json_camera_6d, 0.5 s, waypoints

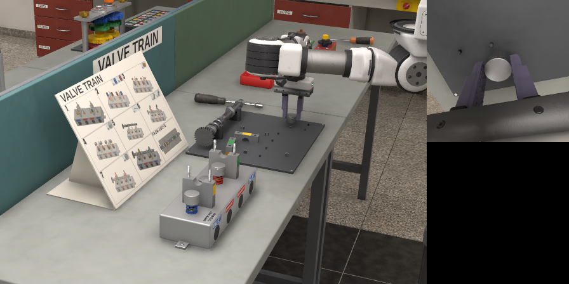R 240 -83 2173, -2 92 40, -93 -16 33, 32. Base. Camera 1671, 3 -92 -39
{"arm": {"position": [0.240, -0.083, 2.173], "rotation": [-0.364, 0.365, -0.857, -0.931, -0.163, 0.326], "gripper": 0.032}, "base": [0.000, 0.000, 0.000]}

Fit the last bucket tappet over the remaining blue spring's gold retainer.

{"arm": {"position": [0.162, -0.071, 1.991], "rotation": [-0.364, 0.364, -0.858, -0.931, -0.162, 0.326], "gripper": 0.000}, "base": [0.000, 0.000, 0.000]}
